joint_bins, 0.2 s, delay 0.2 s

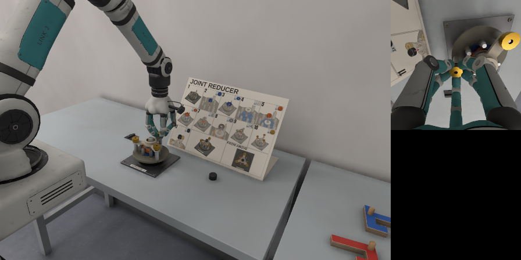R joints 1 30 107 0 43 -122, 577 -9 99, 0 -1 -100, -51 86 -1, 19, tips 0 -18 146, 18 -5 146, 11 14 146, -9 15 146, -17 -5 146. Torso joints 664. Base. Camera -175 -571 565, 79 43 -43, 50 -86 5

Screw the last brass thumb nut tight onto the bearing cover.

128 128 128 129 128 208 7 128 128 128 128 128 128 128 128 128 128 128 128 128 128 128 128 128 128 128
